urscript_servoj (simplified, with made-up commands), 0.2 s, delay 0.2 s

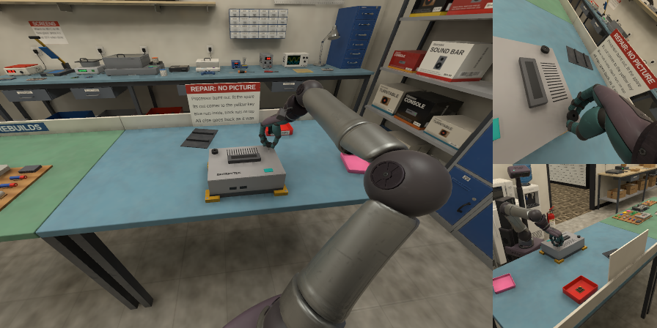R joints 75 32 66 70 -4 67 -45, 543 -213 978, 1 0 -100, 90 43 1, 17, tips 15 30 124, 24 62 125, 6 62 125, -10 43 56, -22 42 51. Torso joints 443. Base. Head -24 37. Camera 21 117 1342, 73 -32 -60, -41 -91 0
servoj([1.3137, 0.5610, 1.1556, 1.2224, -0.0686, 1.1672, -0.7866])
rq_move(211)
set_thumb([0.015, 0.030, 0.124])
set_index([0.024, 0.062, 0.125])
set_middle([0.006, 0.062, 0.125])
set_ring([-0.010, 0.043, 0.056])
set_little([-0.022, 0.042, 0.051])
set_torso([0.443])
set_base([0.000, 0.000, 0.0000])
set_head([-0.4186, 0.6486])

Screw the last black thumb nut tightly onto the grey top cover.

servoj([1.3077, 0.5652, 1.1514, 1.2215, -0.0713, 1.1656, -0.7844])
rq_move(250)
set_thumb([0.016, 0.050, 0.117])
set_index([0.022, 0.051, 0.122])
set_middle([0.006, 0.052, 0.121])
set_ring([-0.011, 0.042, 0.056])
set_base([0.000, 0.000, -0.0006])
